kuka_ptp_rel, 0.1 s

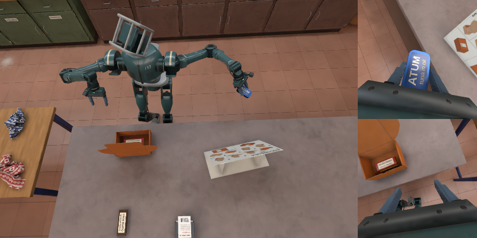R joints 95 64 -58 131 -87 106 65, 378 -248 272, 41 1 -91, 1 -100 0, 85. L joints 101 125 -77 99 -109 82 29, 193 738 216, 31 47 -83, 85 -53 1, 57. Torso joints 426. Base. Camera 982 382 1414, -41 -7 -91, -7 100 -4

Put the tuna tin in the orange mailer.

R: PTP_REL {A1 -0.01, A2 -0.05, A3 -0.03, A4 -0.05, A5 -0.04, A6 0.00, A7 -0.01}
L: PTP_REL {A1 -0.01, A2 -0.05, A3 -0.03, A4 -0.04, A5 -0.02, A6 -0.02, A7 0.02}
L: GRIP(47.6)
SET_base({forward 7.2, left -11.2, turn_left 0.88})
